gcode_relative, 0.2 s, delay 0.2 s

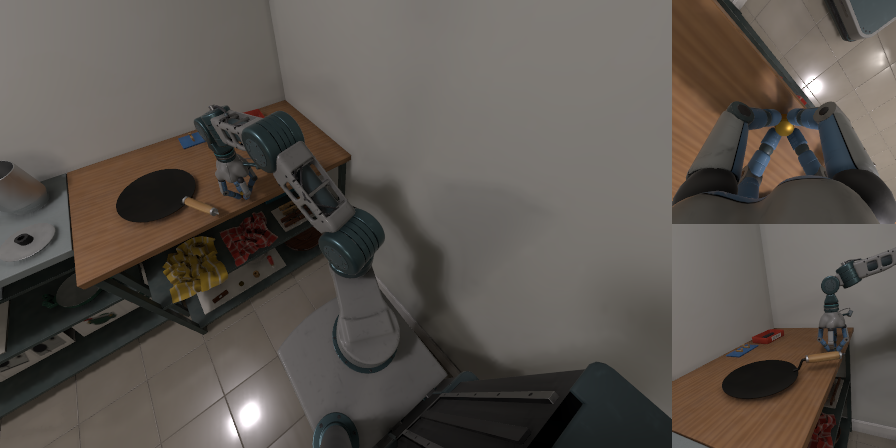R 686 75 32, 0 0 -100, -12 99 0, 19, tips 0 -18 156, 19 0 157, 0 19 156, -19 0 156. Base. Camera 1 123 662, 49 -32 -81, -55 -83 0

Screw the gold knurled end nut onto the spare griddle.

G91 G1 X-10.7 Y6.5 Z3.4 A-0.8 B-8.4 C7.0 S4.3
